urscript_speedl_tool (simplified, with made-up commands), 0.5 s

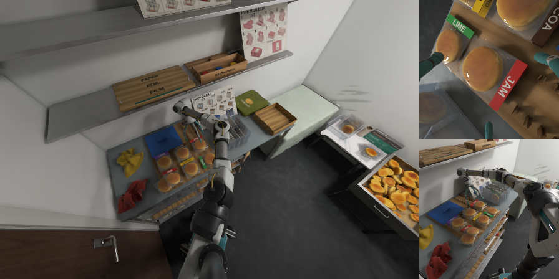R -109 957 647, 25 86 -43, -44 50 74, 166, tips 0 -89 199, 77 45 199, -78 44 200. Base. Head -68 56. Camera 1053, 0 84 55, 100 0 0

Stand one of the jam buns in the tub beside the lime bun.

speedl(in_tool([-0.002, 0.021, 0.037, -0.01, -0.03, -0.04]), a=5)
rq_move(40)
set_thumb([0.000, 0.024, 0.000])
set_index([-0.019, -0.011, 0.001])
set_middle([0.020, -0.010, 0.000])
set_base([0.000, 0.000, 0.000])
set_head([0.00, 0.00])
